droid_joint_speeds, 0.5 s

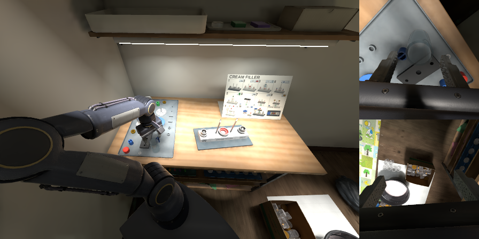R joints -20 -8 -25 101 -24 85 26, 325 -344 242, 0 0 -100, 47 88 0, 110. L joints -2 -25 -32 128 -33 66 68, 192 396 121, 0 0 -100, -100 9 0, 68. Torso joints 453. Base. Head 43 47. Camera 29 54 646, 50 46 -73, 68 -73 0

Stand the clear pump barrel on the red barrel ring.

[0.00, 0.00, 0.00, 0.00, 0.00, 0.00, 0.00, 0.00, 0.01, 0.16, -0.18, 0.13, -0.04, -0.33, -0.04, 0.38, 0.000, 0.000, 0.000, 0.000, 0.00, 0.00]
